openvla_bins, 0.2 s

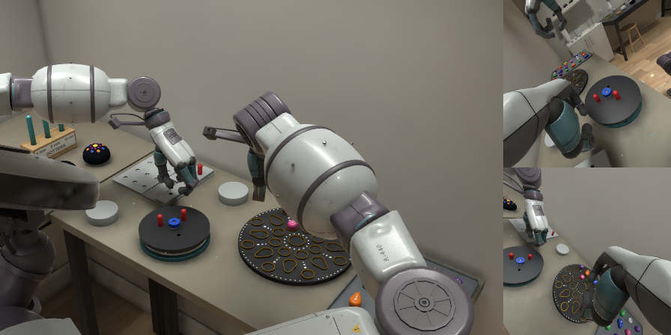R 27 47 1275, -2 85 53, 26 -51 82, 13, tips 24 35 133, 26 82 135, 9 54 93. L -185 57 1549, 1 86 52, -78 -32 53, 9, tips 25 -37 133, 26 -79 135, 9 -55 93. Camera 962, 2 -84 -54

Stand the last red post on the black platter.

128 128 128 128 128 128 28 128 128 128 128 128 128 128 128 128 135 114 154 130 102 115 21 128 128 128 128 128 128 128 128 128
